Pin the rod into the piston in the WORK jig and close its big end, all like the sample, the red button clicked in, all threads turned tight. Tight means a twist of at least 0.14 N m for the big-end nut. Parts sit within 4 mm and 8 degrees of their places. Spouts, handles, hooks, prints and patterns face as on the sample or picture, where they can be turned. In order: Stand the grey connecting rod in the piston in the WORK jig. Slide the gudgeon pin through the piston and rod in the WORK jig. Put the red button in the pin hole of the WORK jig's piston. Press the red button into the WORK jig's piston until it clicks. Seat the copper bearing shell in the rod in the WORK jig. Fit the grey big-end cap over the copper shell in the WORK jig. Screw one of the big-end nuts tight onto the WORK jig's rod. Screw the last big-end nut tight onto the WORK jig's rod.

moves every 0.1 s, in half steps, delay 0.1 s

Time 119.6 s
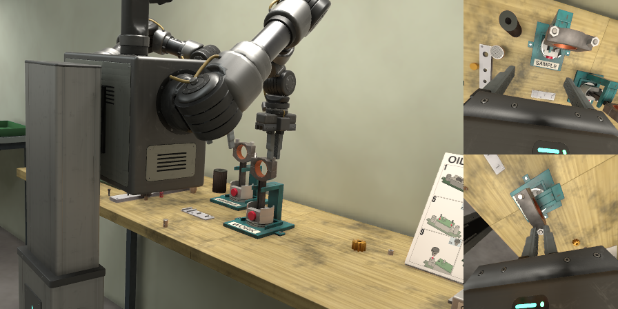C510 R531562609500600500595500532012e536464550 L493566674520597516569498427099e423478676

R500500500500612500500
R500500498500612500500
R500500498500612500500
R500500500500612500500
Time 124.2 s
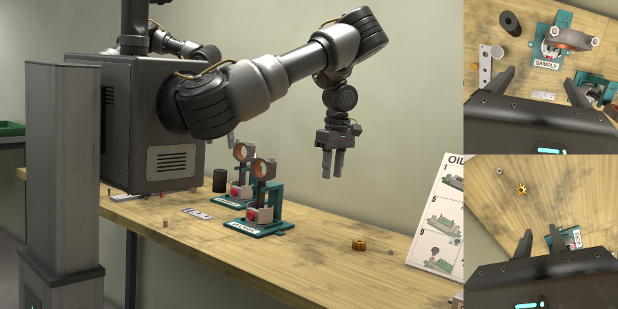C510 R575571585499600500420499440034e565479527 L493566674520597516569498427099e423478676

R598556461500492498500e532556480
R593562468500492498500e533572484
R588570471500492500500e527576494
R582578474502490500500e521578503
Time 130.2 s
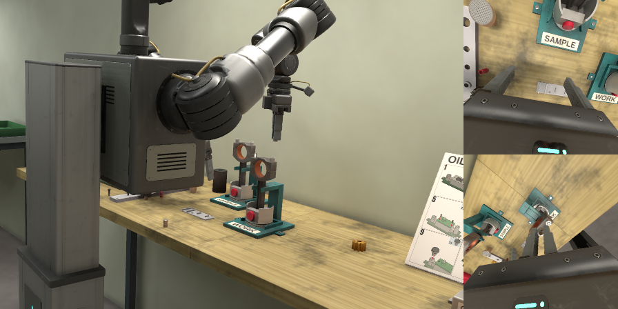C510 R528549616500600500517500401012e534468555 L477591661520597516569498427099e421494683

R452536530500486502500
R477532516
R493522504502492500500
R500510498502460500500
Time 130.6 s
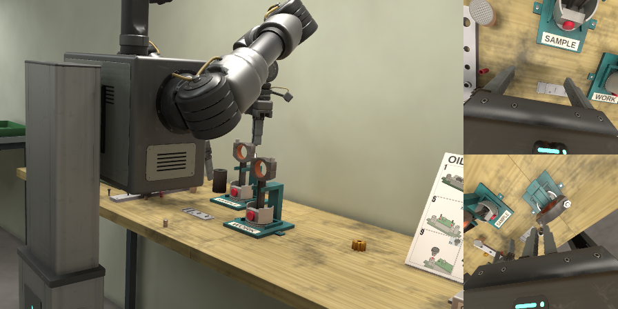C510 R519555621500600500525500403012e530472560 L477591661520597516569498427099e421494683

R500504498500424500500
R500498500500406500500
R500498500500402500500
R500500498500402500500
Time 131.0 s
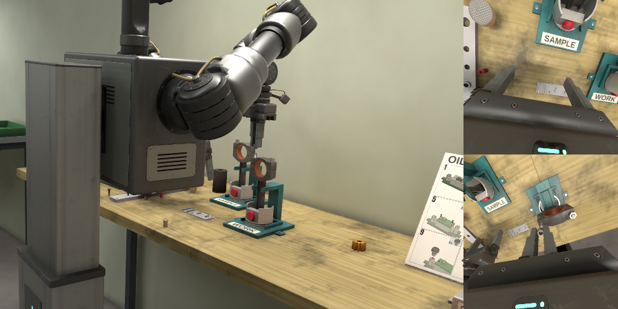C510 R519556621500600500570500429012e528469560 L477591661520597516569498427099e421495683

R502500500500402500500
R502500500500402500500
R500498500502402500500
R498500499500402500500
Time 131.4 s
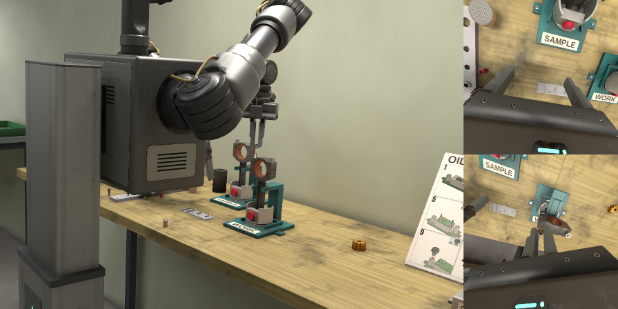C510 R519556621500600500600500490012e525465559 L477591661520597516569498427099e421495683

R500498498500408500500e491492498
R500500500500440500500
R502500500
R502500500500496502500
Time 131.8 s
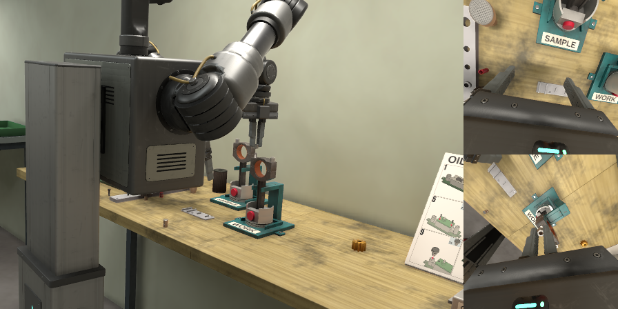C510 R519556621500600500591500542012e523464559 L477591661520597516569498427099e421495683

hold
R500498500500500500500
R498500500
R498502499
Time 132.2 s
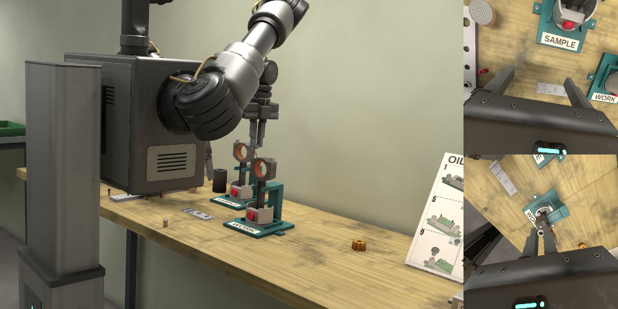C510 R519556621500600500591500542012e524464559 L477591661520597516569498427099e421495683

R500506498
R502512500
R502516500
R500518500
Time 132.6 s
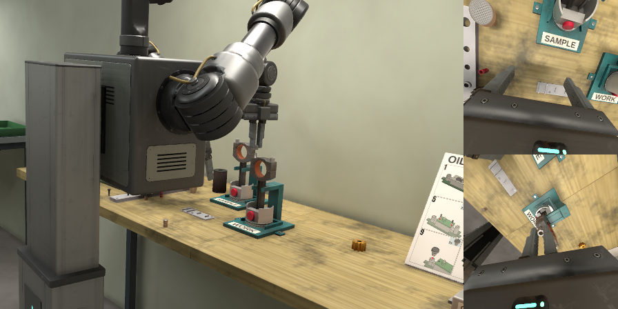C510 R519558621500600500591500542012e524465559 L477591661520597516569498427099e421495683

R500518498
R500516498
R500514500e510514506
R500510500e512516505
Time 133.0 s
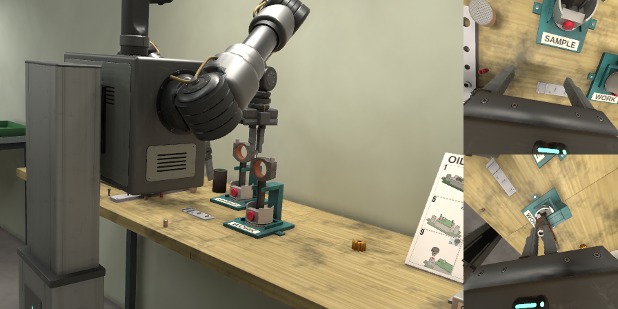C510 R519561621500600500591500542012e525467560 L477591661520597516569498427099e421495683

R500506500e511512504
Re505508503
hold
hold
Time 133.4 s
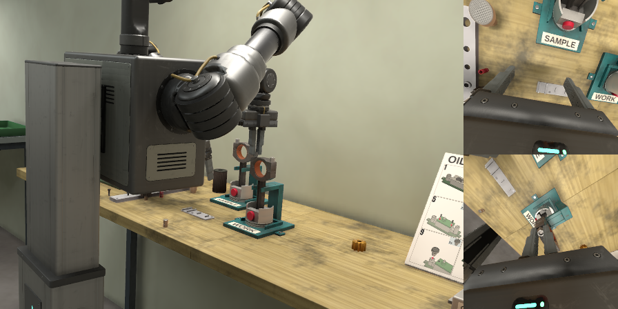C510 R519562621500600500591500542012e527469560 L477591661520597516569498427099e421495683

hold
R500504498500544500500
R500504498500588500500
R500504500498610500500
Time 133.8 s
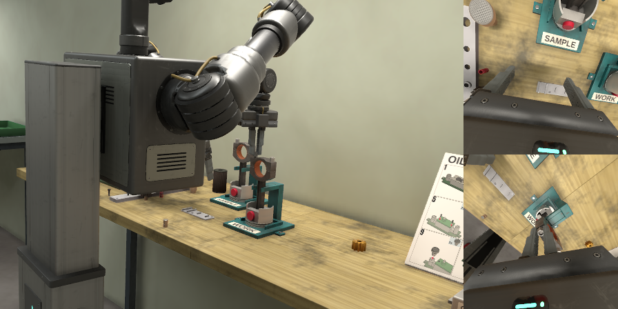C510 R519562621501600500599499515012e529470561 L477591661520597516569498427099e421495683

R500504500499614502500
R500504498500616502500
R500504498500616500500
R500504500500614500500
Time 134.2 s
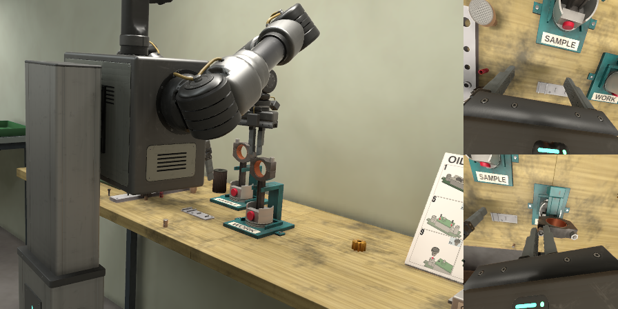C510 R519562621500600500579500439012e533476562 L477591661520597516569498427099e421495683

R498504500500614502500e507512503
R498504500500614502500e502504501
R498504500500614500500e500500500
R498504500500614502500e500502502
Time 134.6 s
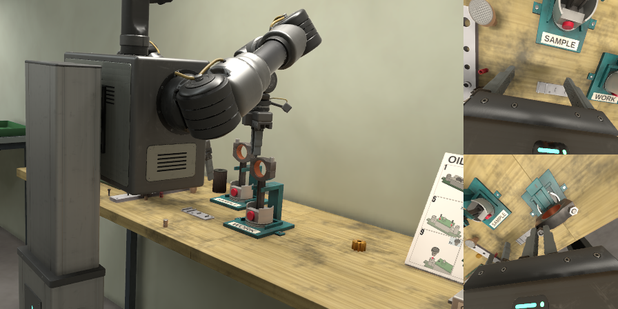C510 R519562621501600500511500401012e533478562 L477591661520597516569498427099e421495683

R496504501500614502500e500504502
R497504503500614502500e499502502
R497504503500614502500e501506504
R497504503500614502500e502504501
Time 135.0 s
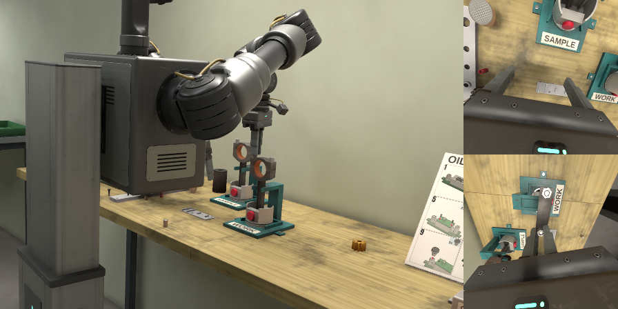C510 R519562621500600500437500423012e533478562 L477591661520597516569498427099e421495683

R497504503500614502500e502502500
R497504505500612502500e500502500
R497504505500614502500e500502500
R497504505500616502500 L500500502
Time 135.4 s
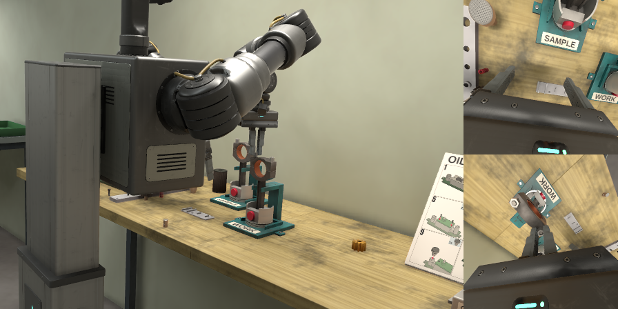C510 R519562621500600500400500491012e533478562 L477591661520597516569498427099e421495683

R499504504500608500510e504506501
R499504502502570500500
R499504502502530500500
R498500500
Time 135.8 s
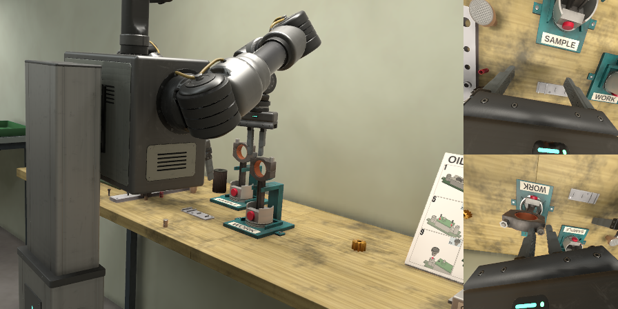C510 R519563621501600500409501541022e534479562 L477591661520597516569498427099e421495683

R500498500500494502500
R500498500500454502500e493484496
R500498500500414500500
R500498500500392500500
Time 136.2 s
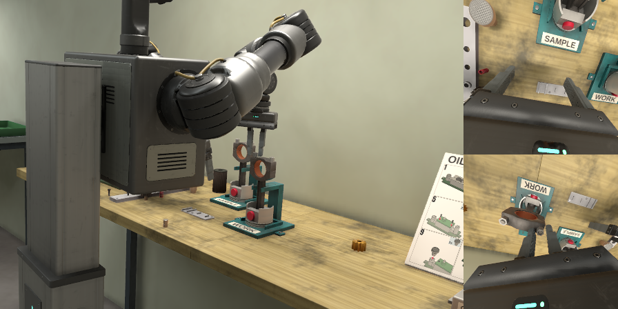C510 R519562621500600500401500513022e532476562 L477591661520597516569498427099e421495683

R498500499500386500500
R500500498500386500500e480472494
R500500498502386500500
R500498500500386500500
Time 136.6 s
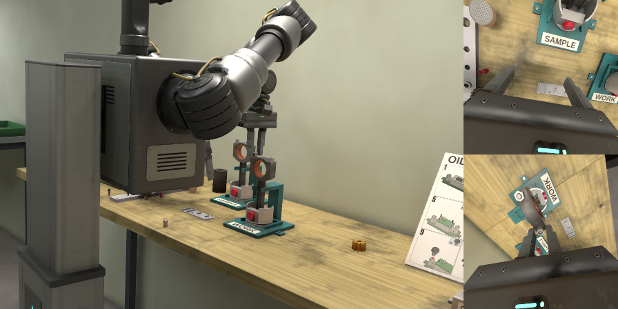C510 R519563621500600500422500437022e529471561 L477591661520597516569498427099e421495683

R500498500500388500500
R500498500500386500500
R500500500500386500500e497494497
R500500500500386500500e506504499
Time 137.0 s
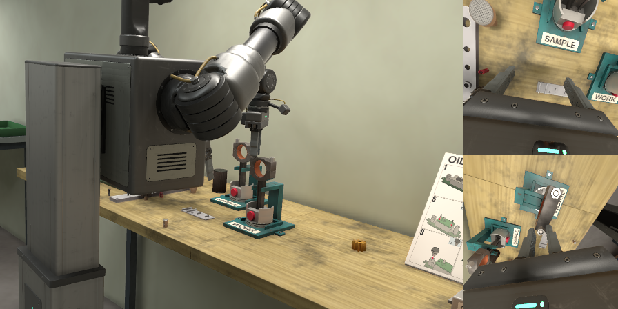C510 R519562621500600500491500400022e525468561 L477591661520597516569498427099e421495683

R502500500500386502500e506504499
R502500500500386500500e500498498
R500498500502386500500e502500500
R498498499502386500500
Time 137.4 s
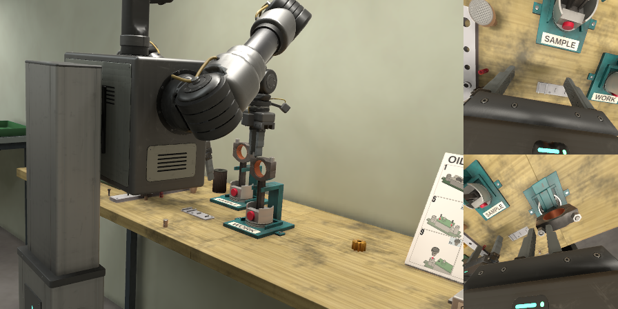C510 R519562621500600500565500424022e526468561 L477591661520597516569498427099e421495683

R500500498500386500500e498496499
R500500498500386500500e500502502
R500500500500386500500e502504501
R502500500500386500500e500500500
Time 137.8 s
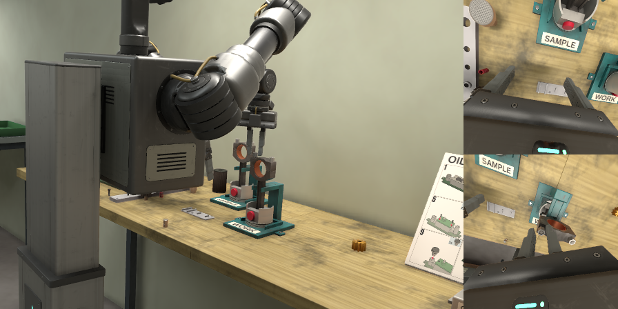C510 R519562621500600500600500495022e526468561 L477591661520597516569498427099e421495683

R500500500500386500500e498500500
R500498500500386500500e500502500
R500498500500386500500e502502500
R500500500500386500500e502500500
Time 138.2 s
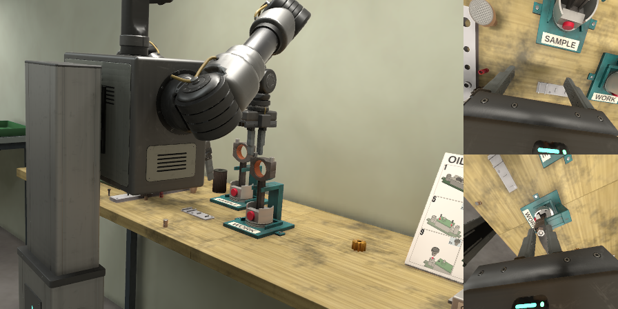C510 R519562621500600500573500569022e526468561 L477591661520597516569498427099e421495683

R500500500500386500500e500498500
R500500498500388500500e502500500
R500498498500394500500
R500500500500430500500
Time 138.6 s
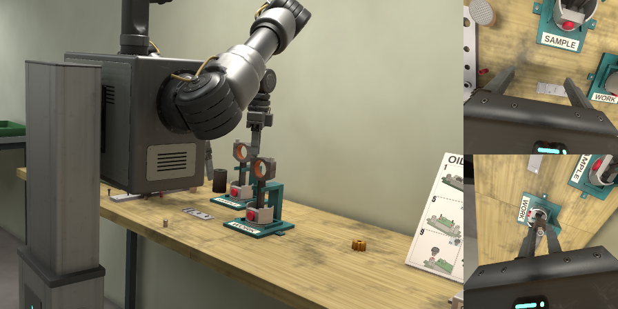C510 R519562621500600500502500600022e526467560 L477591661520597516569498427099e421495683

R500500500500472500500
hold
R500500500500500500487
hold
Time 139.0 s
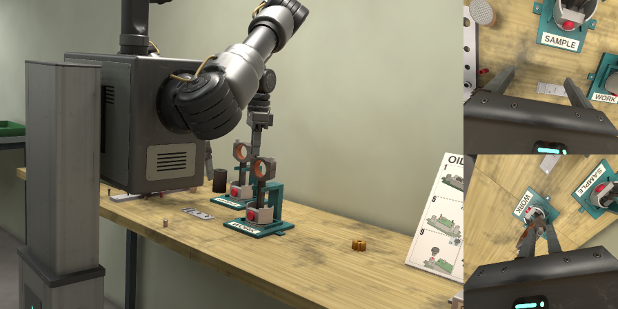C510 R519562621500600500490500599021e525467561 L477591661520597516569498427099e421495683

hold
hold
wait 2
R500498500500546500500
R500498500500590500500
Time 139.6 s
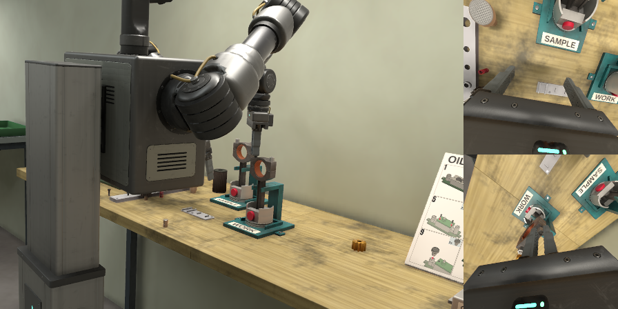C510 R519562621500600500492500600012e525467561 L477591661520597516569498427099e421495683

R500498500500610502500
R500498500500612502500
R498498500500614500500
R498498500500612500500
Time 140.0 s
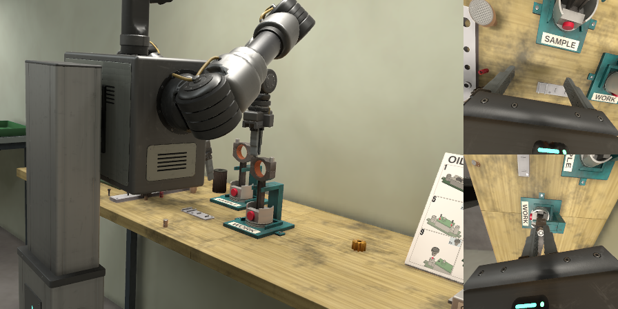C510 R519562621500600500564500577012e530473561 L477591661520597516569498427099e421494683

R498498500500612500500
R500498500500612500500
R498498500500614500500e511518502
R498498499500612500500e506510501
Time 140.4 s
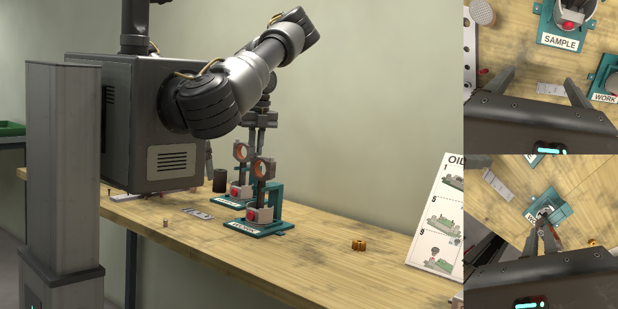C510 R519562621500600500600500508012e533478562 L477591661520597516569498427099e421495683

R498498499500612500500e500500500
R498498500500614500500e500500500
R498498500500614500500e498498500
R498498500500614500500e498498500
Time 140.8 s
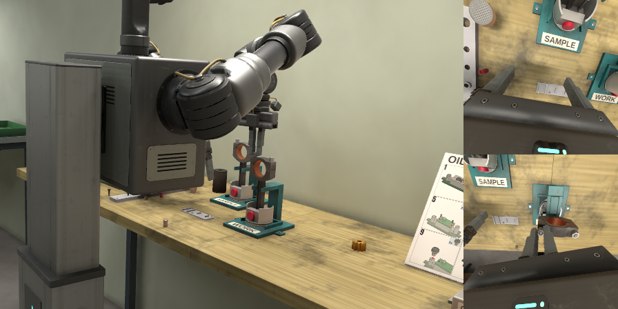C510 R519562621500600500575500434012e533478562 L477591661520597516569498427099e421495683

R498498500500614500500e498498500
R498498500500612500500e500498498
R496498501500612502500e500498500
R496498501500612502500e502502500
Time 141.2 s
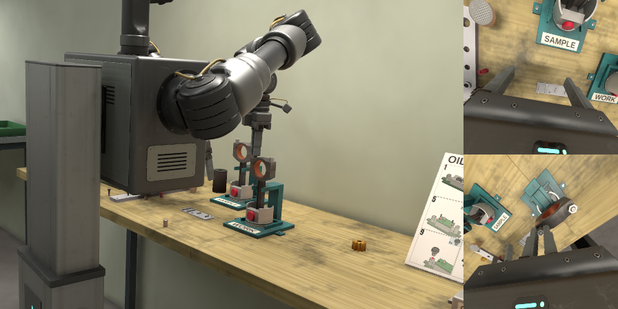C510 R519562621500600500505500400012e533478562 L477591661520597516569498427099e421495683

R496498501500612502500e500500500
R499498502500614500500e500502500
R499498502500612500500e500500500
R497498503500612500500e500500500
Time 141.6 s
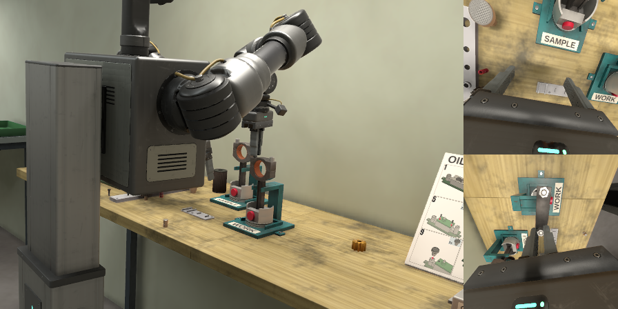C510 R519562621500600500431500427012e533478562 L477591661520597516569498427099e421495683

R497498503500612502500e502500500
R497498503500614502500e500498498
R499498502500614502500
R498498500500606500510e500500500
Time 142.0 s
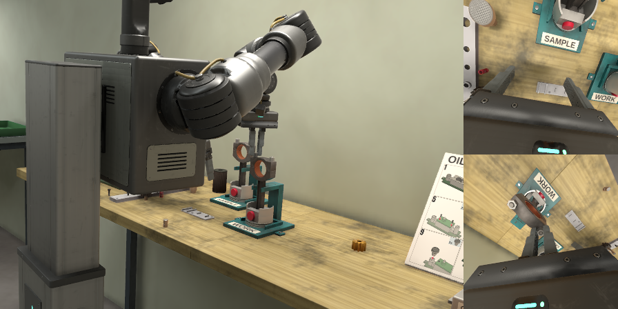C510 R519562621500600500400500498012e533479562 L477591661520597516569498427099e421495683

R498498500500568500500
R498498500500528500500
hold
R500500500500492500500
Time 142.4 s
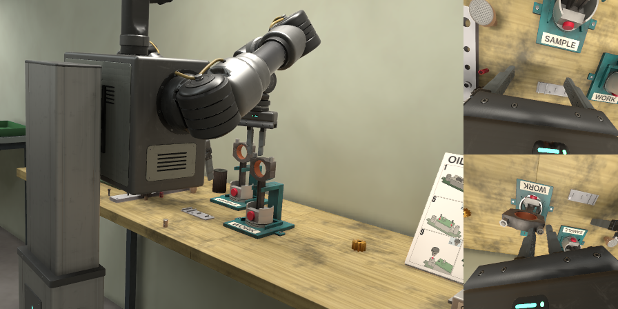C510 R519562621500600500408500538022e533478562 L477591661520597516569498427099e421495683

R500500498500454500500
R500500498500414500500e490476492
R500500500502392501500
R500498500500388500500
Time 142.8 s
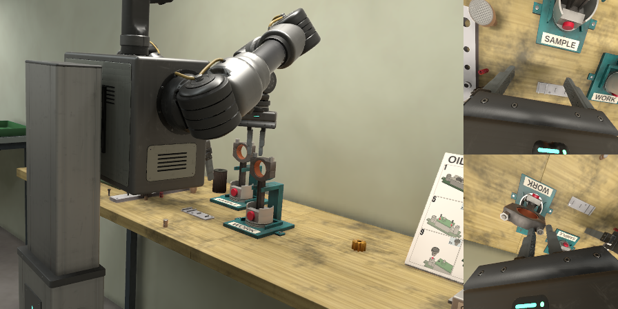C510 R519562621500600500400500499022e531475562 L477591661520597516569498427099e421495683

R500500500500386500500e480472494
R500500500500386500500
R500500498500386500500
R500498498500386500500
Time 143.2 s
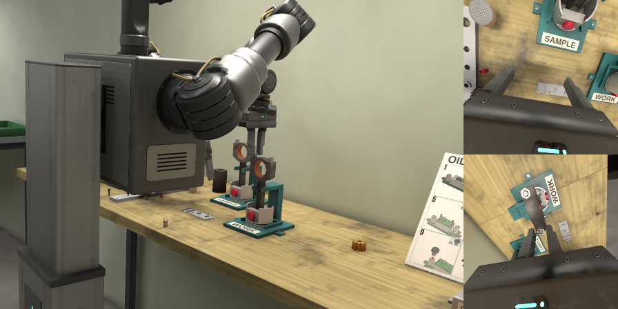C510 R519562621500600500432500427022e527470561 L477591661520597516569498427099e421495683

R500498500500388500500e489486496
R500500500500386500500e498496499
R500500500500386500500e501500498
R502500500500386500500e501500498
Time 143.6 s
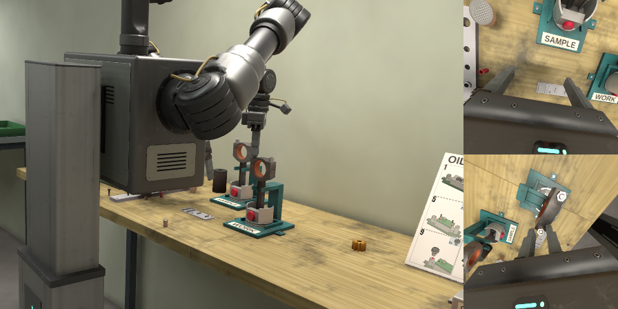C510 R519562621500600500505500400022e526468561 L477591661520597516569498427099e421495683

R500498500500386500500e501500498
R500498500500386500500e502500500
R500500500500386502500e502500500
R500500500500386500500e500498498
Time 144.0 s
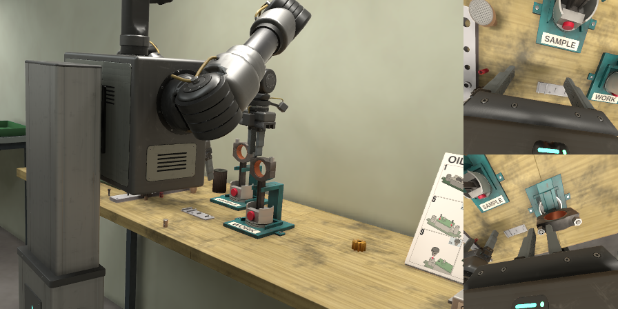C510 R519562621500600500576500435022e526468561 L477591661520597516569498427099e421494683

R500500500500386500500e500500498
R500498498500388500500e502500500
R500498498500386500500
R500500500500386500500e498496499
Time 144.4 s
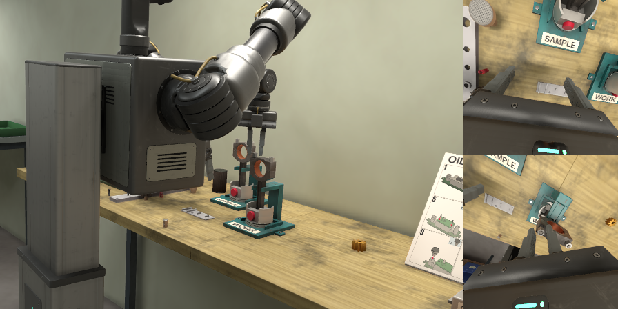C510 R519562621500600500600500509022e525467561 L477591661520597516569498427099e421494683

R500500500500386500500e502502500
R500500500500388502500e506504499
R502500500500386500500e501500498
R500500498500386500500e500500498
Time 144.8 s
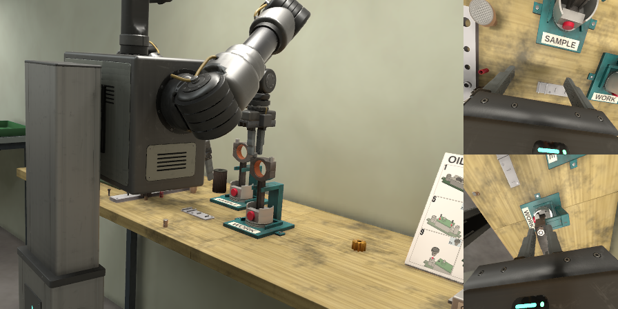C510 R519562621500600500563500578022e526468561 L477591661520597516569498427099e421495683

R500498498500386500500e502500500
R500498500500394500500
R500500500500432500500
R500502500500472500500
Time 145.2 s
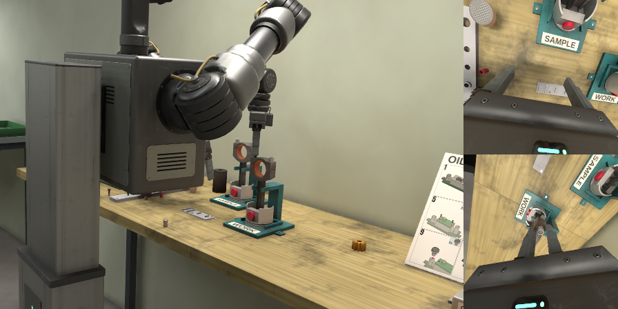C510 R519562621500600500491500600022e525467561 L477591661520597516569498427099e421494683

R500500500
R500500500500500500487
hold
hold
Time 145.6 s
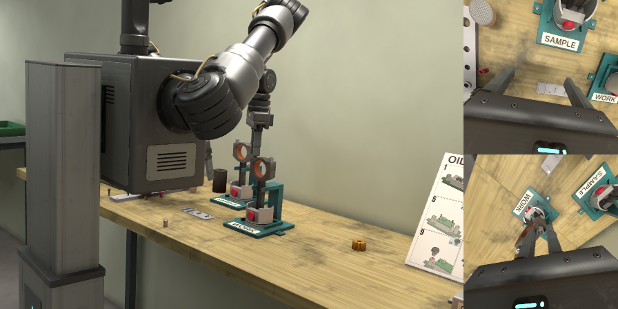C510 R519562621500600500486500599014e524467561 L477591661520597516569498427099e421495683

hold
hold
hold
R500498500500546500500
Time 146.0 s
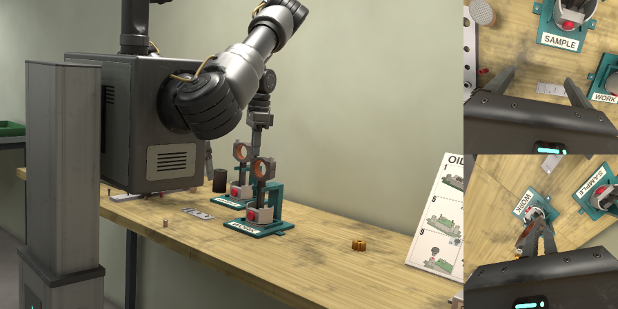C510 R519562621500600500486500599012e524467561 L477591661520597516569498427099e421494683

R500498500500590500500
R500498500500612500500
R500498500500612500500
R498500500500614500500
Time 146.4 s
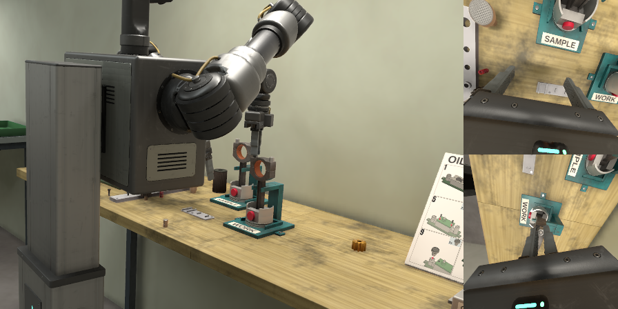C510 R519562621500600500553500585012e528471561 L477591661520597516569498427099e421494683

R498498500500614500500
R498498500502614500500
R500498500502614500500
R498498500500612502500e513518501
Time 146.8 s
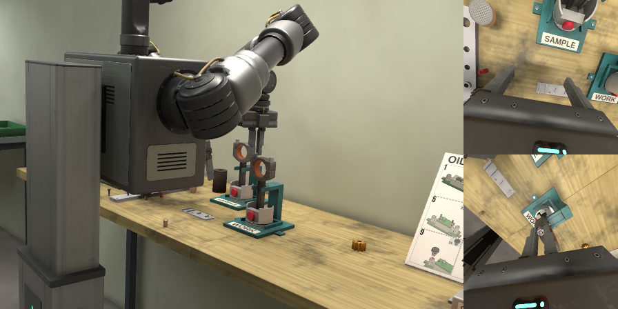C510 R519562621501600500598499520012e532476562 L477591661520597516569498427099e421494683

R498498500500612502500e508512500
R498500500500612500500e502502500
R498500500500614500500e500500500
R498500500500614500500e500500500
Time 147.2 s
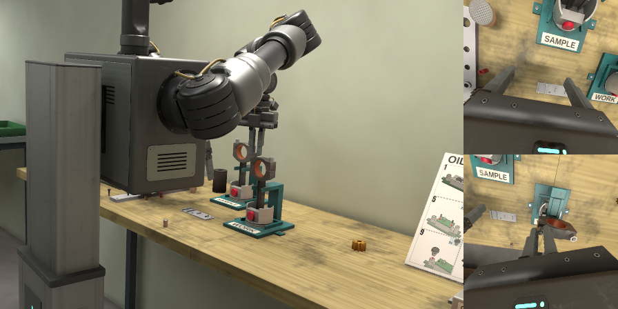C510 R519562621500600500583500444012e533478562 L477591661520597516569498427099e421494683

R498500500500614500500e500500500
R498498500500614500500e500500500
R498498500500612502500e500498498
R498498500500614502500e500498498
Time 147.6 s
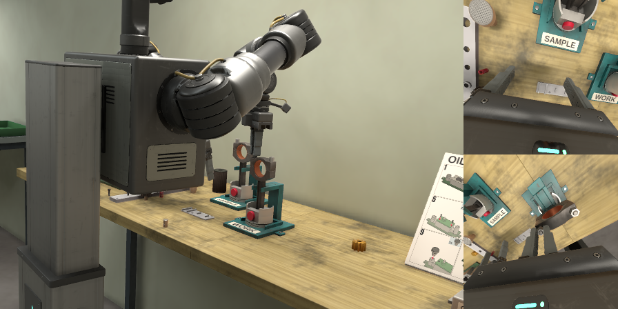C510 R519562621500600500516500401012e533478562 L477591661520597516569498427099e421495683

R498498500500614500500e502502500
R498498500500614500500e500500500
R498498500500614500500e500500500
R498498500500612502500e500500500
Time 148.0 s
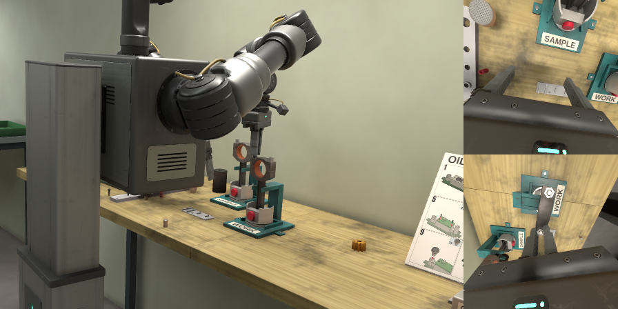C510 R519562621500600500440500420012e533478562 L477591661520597516569498427099e421495683

R498498500500614502500e502500500
R498498500500612502500e502502501
R498498500500614500500e500500500
R498498500500614500500e502506501
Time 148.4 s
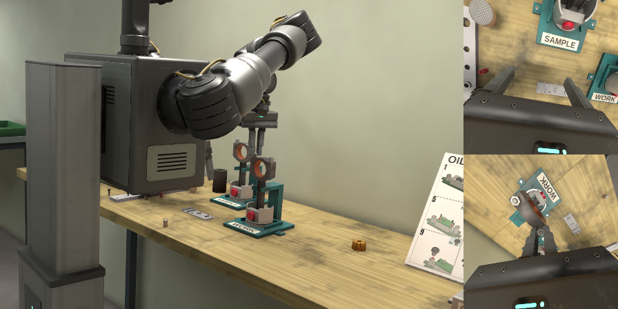C510 R519562621500600500401500487012e534478562 L477591661520597516569498427099e421495683

R498498500500606500510e500500500
R498498500500568502500
R500498500500528502500
hold
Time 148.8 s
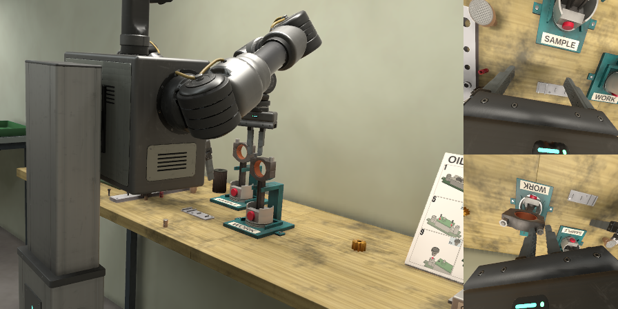C510 R519562621500600500407500537022e534478562 L477591661520597516569498427099e421494683

R502500500500492500500
R500500500500454500500e489486498
R500500500500414500500
R500500498500392500500
